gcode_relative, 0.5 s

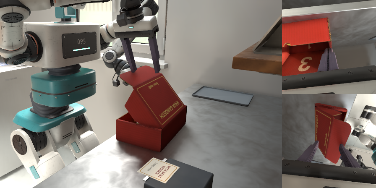R 494 -76 234, 8 35 -93, -99 -5 -10, 77. L 490 59 101, 89 4 -46, -5 100 -1, 3. Base. Camera 880 -791 404, -46 83 -30, 87 49 3

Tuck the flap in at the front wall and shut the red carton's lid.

T1 G91 G1 X4.3 Y1.0 Z-43.2 A-0.6 B11.9 C-0.2 S77.5
T2 G91 G1 X0.0 Y0.0 Z0.0 A-0.2 B0.0 C-0.1 S4.1
